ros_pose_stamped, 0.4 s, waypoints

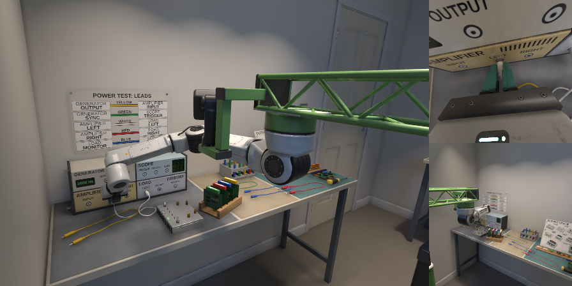R 902 395 54, 70 0 -71, 0 -100 0, 13. Base. Camera -113 539 548, 82 -53 -24, -54 -84 4
pose: {position: {x: 0.9023, y: 0.3954, z: 0.0544}, orientation: {x: -0.925, y: 0.000, z: -0.380, w: 0.002}}
gripper: {position: 0.0133}
base: {forward: 0.0000, left: 0.0000, turn_left: 0.000}

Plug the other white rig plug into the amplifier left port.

pose: {position: {x: 0.9129, y: 0.3936, z: 0.0551}, orientation: {x: -0.920, y: -0.001, z: -0.391, w: 0.001}}
gripper: {position: 0.0000}
